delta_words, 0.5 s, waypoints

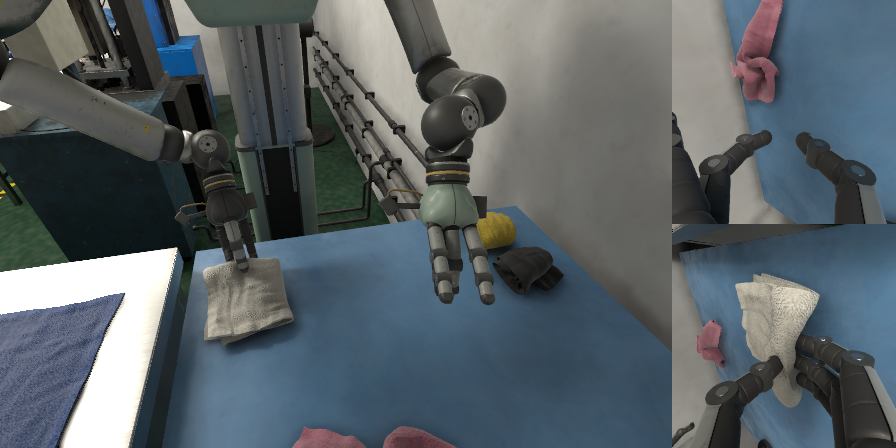R -191 475 479, 27 75 -61, -25 66 70, 7, tips 0 -10 144, 23 19 146, 0 15 148, -23 20 146. L 147 379 329, -4 79 -61, 6 61 79, 24, tips 0 22 145, 23 -103 129, 0 -20 146, -23 -102 129. Base. Camera 1378, -1 62 78, 100 2 0

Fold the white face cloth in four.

R left 5 down 23 away 19 tipnear 2 tipright 1 close 7t500504498i500500500m500492497r500500500 L right 0 close 1t500501500i500500500m500500501r500500500 B500500500
